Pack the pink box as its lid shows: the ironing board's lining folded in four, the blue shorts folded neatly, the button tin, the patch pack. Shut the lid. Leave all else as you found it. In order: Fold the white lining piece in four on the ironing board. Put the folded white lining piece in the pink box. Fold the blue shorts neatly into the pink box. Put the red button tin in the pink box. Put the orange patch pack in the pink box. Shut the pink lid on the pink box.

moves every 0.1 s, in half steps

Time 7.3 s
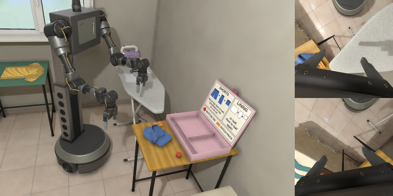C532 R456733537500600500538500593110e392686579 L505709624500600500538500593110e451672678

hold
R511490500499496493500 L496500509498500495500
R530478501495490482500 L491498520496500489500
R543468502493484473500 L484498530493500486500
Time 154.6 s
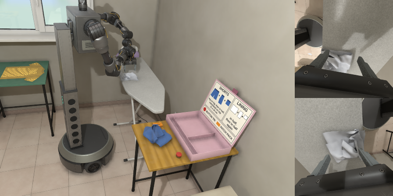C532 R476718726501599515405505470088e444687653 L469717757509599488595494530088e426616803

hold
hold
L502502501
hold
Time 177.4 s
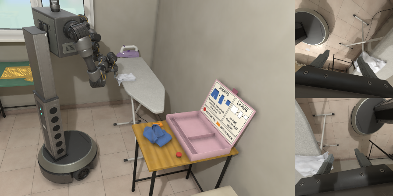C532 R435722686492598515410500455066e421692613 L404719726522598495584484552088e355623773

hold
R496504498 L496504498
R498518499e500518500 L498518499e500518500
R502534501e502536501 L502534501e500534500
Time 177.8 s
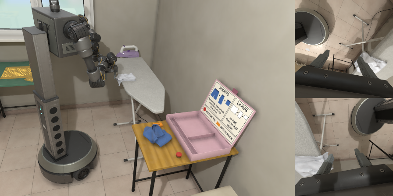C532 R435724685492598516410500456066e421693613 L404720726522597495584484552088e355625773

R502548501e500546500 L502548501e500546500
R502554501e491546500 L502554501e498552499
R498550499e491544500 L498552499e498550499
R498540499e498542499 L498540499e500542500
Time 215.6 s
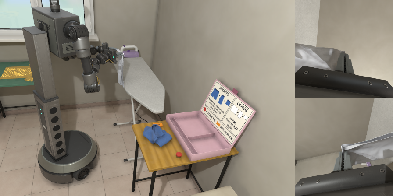C532 R457667703566502575499600499003e414694595 L444664724592502540502400501002e329688724

R477456498502490496500e509496500 L470456493502490496500
R477470498501492498500e508496497 L472470494502492496500
R479486497501494498500e502498490 L475486493501492498500
R480496495502494501500 L476496491500492500500
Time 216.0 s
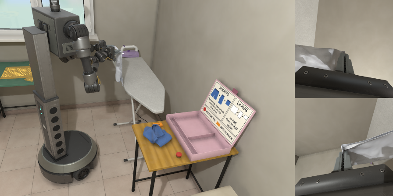C532 R453661702562500579500600499003e415693594 L438659722589500545500400500002e329690717

R479496493502494501500 L476496489500494500500
R479496493500494500500 L476496489500494500500
R483496494500494500500 L477496492500494500500e497506479
R488498497500496500500 L485498495
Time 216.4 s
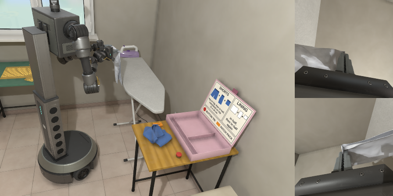C532 R449660701558500581500600500003e414693591 L433658720587501549501400500002e328691711

L496500500501498498500
hold
hold
hold
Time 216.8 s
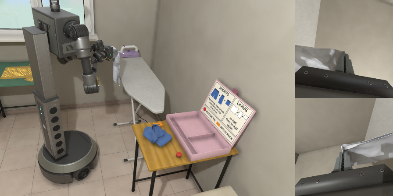C532 R448661701558501581500600500003e414693591 L433659720587500550500400500002e328692711

hold
hold
hold
hold
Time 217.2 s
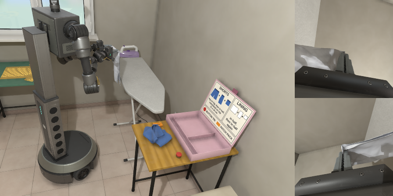C532 R448660701558501581500600500003e414693591 L433659720587500550500400500002e328692711

hold
hold
hold
hold
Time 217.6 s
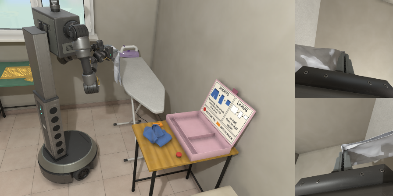C532 R448660701558501581500600500003e414693591 L433659720587500550500400500002e328692711

hold
hold
hold
hold
hold
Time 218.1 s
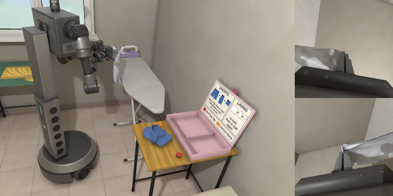C532 R448660701558501581500600500003e414693591 L433659720587500550500400500002e328692711

Le508496510
Le516490527
L500498500e519486535
R505500502496500505500 L504500502495502506500e522486523
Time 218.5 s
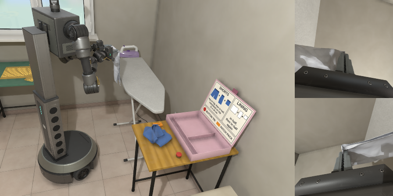C532 R448660701558500581500600500003e414693591 L433658720587500550500400500002e330690716

R511502505490500513500 L510502502488504512500
R514502504485500518500 L514502504484506517500
R514502504484500517500 L515502505484506517500
R513502506485500518500 L514504504484506517500
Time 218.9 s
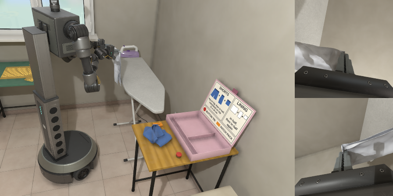C532 R451661702557514581489599490003e414694598 L435659721588514546511401510002e335688716

R515502505485500518500 L513504506485506518500
R514504504485500519500 L513502506485506519500
R514502504485500518500 L513502506483504519500
R507502503488500512500 L510502502488504512500
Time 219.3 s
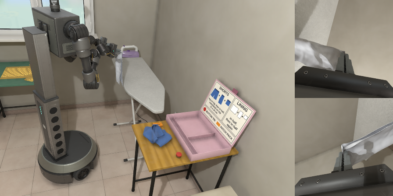C532 R454661702554530579476595480003e408695611 L438660722587530539524405520002e343686713

hold
hold
hold
hold
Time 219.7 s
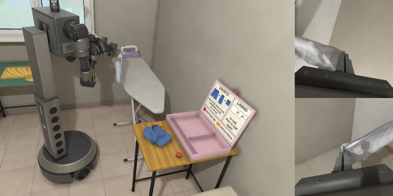C532 R454662703553533578474594477003e402695617 L438660722586533538526406522002e344685712

hold
R502500501
R502500501
hold
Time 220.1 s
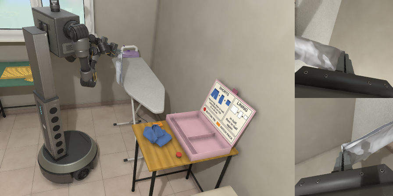C532 R454662703553533578474594478003e403695617 L439660722586533538526406522002e344685712

hold
hold
hold
hold
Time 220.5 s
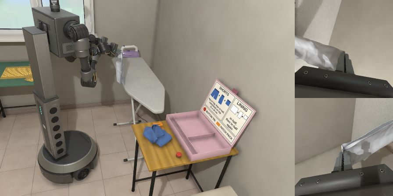C532 R455662703553533578474594478003e404695617 L439660722586533538526406522002e344685712

hold
hold
hold
hold
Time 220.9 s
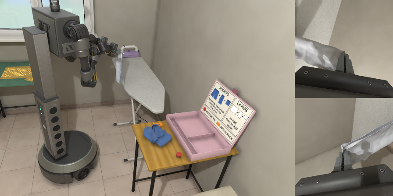C532 R455662703553533578474594478003e404695617 L439660722586533538526406522002e344685712

hold
hold
hold
hold
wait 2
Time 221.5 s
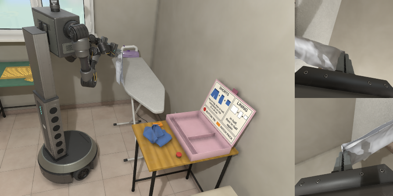C532 R455662703553533578474594478003e404695617 L439660722586533538526406522002e344685712

hold
hold
hold
hold
hold
